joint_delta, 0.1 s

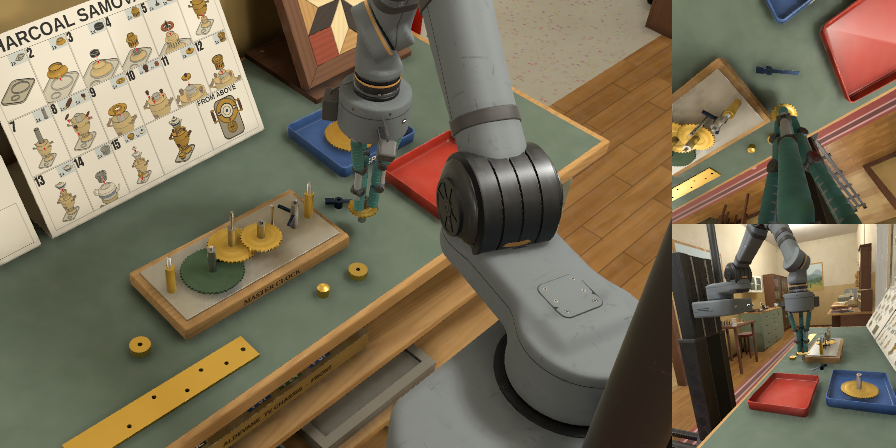R joints 17 10 44 109 -7 31 -44, 534 -212 72, 0 1 -100, 14 -99 -1, 11. Torso joints 782. Base. Camera -181 618 1017, 50 -54 -67, -70 -71 5

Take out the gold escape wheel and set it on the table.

R505506526503505465502497
